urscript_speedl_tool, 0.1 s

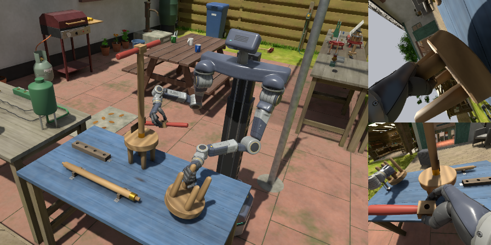R -78 912 1529, 56 67 -49, -66 0 -75, 37, tips 15 19 124, 24 68 126, 6 73 125, -10 43 56, -22 42 51. L 107 938 991, 29 19 -94, 94 13 31, 0, tips 35 -62 104, 20 -36 70, 6 -34 68, -9 -31 63, -22 -32 62. Base. Camera 1827, 3 51 86, 100 -7 0

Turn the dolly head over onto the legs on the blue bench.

speedl(in_tool([0.000, 0.000, 0.000, 0.00, 0.00, 0.00]), a=5) # right
rq_move(195) # right
set_thumb([-0.013, 0.004, 0.006]) # right
set_index([0.000, 0.000, 0.000]) # right
set_middle([0.000, 0.000, 0.000]) # right
set_ring([0.000, 0.000, 0.000]) # right
set_little([0.000, 0.000, 0.000]) # right
speedl(in_tool([-0.022, 0.034, -0.046, 0.09, 0.69, -0.51]), a=5) # left
rq_move(255) # left
set_thumb([0.000, 0.000, 0.000]) # left
set_index([0.000, 0.000, 0.000]) # left
set_middle([0.001, -0.009, 0.001]) # left
set_ring([0.000, 0.000, 0.000]) # left
set_little([0.000, 0.000, 0.000]) # left
set_base([0.000, 0.000, 0.00])
